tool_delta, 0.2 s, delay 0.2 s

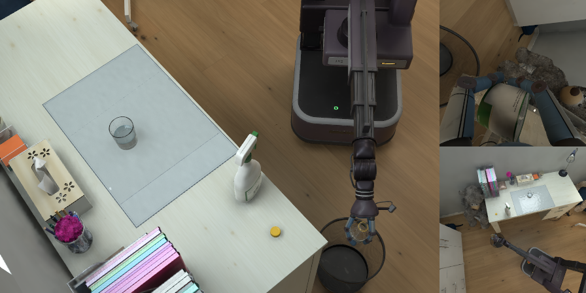R 341 1770 607, -2 60 -80, -55 -68 -49, 26, tips 0 -25 145, 1 -3 141, -30 16 146. Camera 2296, -7 87 49, 100 8 0

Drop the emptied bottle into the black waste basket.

R480468529500500500484t500505498i493502498m519489494
